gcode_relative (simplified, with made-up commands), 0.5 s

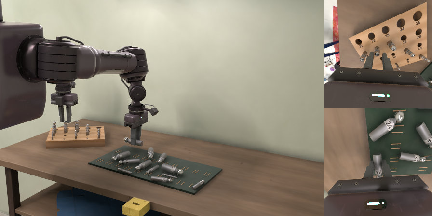R 614 -131 49, -1 3 -100, -100 1 1, 22. L 590 224 92, 1 -2 -100, 18 -98 2, 24. Base. Camera -659 -928 586, 85 45 -25, 47 -88 2

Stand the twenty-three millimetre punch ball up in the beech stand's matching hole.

T1 G91 G1 X-27.1 Y53.4 Z65.9 A17.0 B1.4 C7.9 S0.0
T2 G91 G1 X-42.6 Y-40.0 Z60.6 A-16.3 B-3.8 C4.1 S35.6
